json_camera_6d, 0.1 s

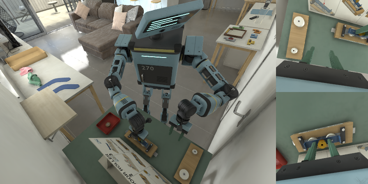R 11 301 838, 8 69 72, 76 42 -49, 37. L 220 260 765, -16 86 49, -76 -42 49, 50. Base. Camera 877, -9 -69 -72
{"right": {"position": [0.011, 0.301, 0.838], "rotation": [0.641, -0.586, 0.496, 0.764, 0.420, -0.490], "gripper": 0.037}, "left": {"position": [0.220, 0.260, 0.765], "rotation": [-0.630, 0.295, -0.718, -0.761, -0.421, 0.494], "gripper": 0.050}, "base": [0.000, 0.000, 0.000]}

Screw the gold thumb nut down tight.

{"right": {"position": [0.011, 0.301, 0.838], "rotation": [0.612, -0.599, 0.516, 0.786, 0.396, -0.474], "gripper": 0.037}, "left": {"position": [0.220, 0.260, 0.765], "rotation": [-0.630, 0.295, -0.718, -0.761, -0.421, 0.494], "gripper": 0.050}, "base": [0.000, 0.000, 0.000]}
